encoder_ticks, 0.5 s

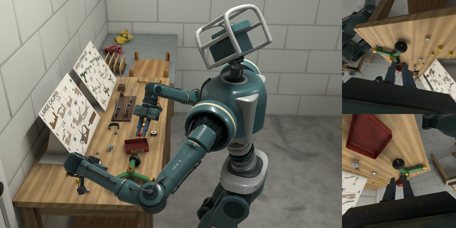R joints 43 21 -46 107 68 -84 -26, 422 25 136, 2 62 -78, -100 3 0, 18. L joints 30 61 -21 85 109 -94 -82, 434 338 136, -4 -70 -71, 100 -5 0, 18. Torso joints 439. Base. Camera -273 1351 1111, 33 -80 -51, -92 -39 1
2540,2286,1522,3263,2824,1095,1748,18,2386,2745,1805,3021,3288,980,1120,18,439,0,0,2048

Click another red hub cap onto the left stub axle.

2523,2291,1516,3256,2816,1112,1731,9,2376,2734,1800,3009,3276,990,1104,9,438,0,0,2048
